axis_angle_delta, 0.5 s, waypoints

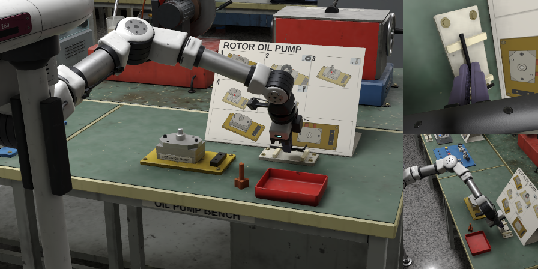R 839 -337 895, 49 6 -87, 86 10 50, 4. Base. Camera -720 -910 1552, 83 44 -35, 46 -89 -2

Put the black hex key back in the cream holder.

position: 0.0 -0.1 -0.8; rotation: 0.83 0.04 0.55 2.7; gripper: 0.0
base: 0.0 0.0 0.0
